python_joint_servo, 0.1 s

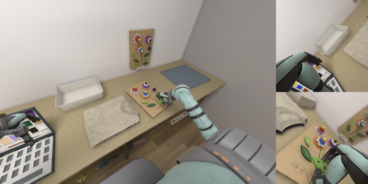R joints -4 38 20 121 70 -94 32, 387 -423 94, 1 -1 -100, 100 1 1, 12, tips 15 22 91, 15 55 92, 6 37 53. L joints 42 47 -16 136 105 -149 115, 419 206 253, 0 0 -100, -100 0 0, 81, tips 13 10 103, 18 -89 104, 3 -90 105. Torso joints 278. Base. Head -30 40. Camera 112 -43 609, 60 -38 -70, -50 -87 4
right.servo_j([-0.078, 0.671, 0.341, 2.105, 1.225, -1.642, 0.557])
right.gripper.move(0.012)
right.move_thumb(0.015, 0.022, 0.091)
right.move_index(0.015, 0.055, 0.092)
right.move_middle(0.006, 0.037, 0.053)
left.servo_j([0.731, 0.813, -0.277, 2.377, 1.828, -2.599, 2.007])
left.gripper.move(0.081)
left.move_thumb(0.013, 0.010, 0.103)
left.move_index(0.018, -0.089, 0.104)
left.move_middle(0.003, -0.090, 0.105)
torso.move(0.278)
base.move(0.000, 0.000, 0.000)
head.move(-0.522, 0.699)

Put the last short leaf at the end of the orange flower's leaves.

right.servo_j([-0.087, 0.644, 0.302, 2.102, 1.221, -1.600, 0.472])
right.gripper.move(0.000)
right.move_thumb(0.015, 0.025, 0.089)
right.move_index(0.016, 0.049, 0.088)
right.move_middle(0.006, 0.037, 0.052)
left.servo_j([0.734, 0.816, -0.278, 2.377, 1.832, -2.599, 2.010])
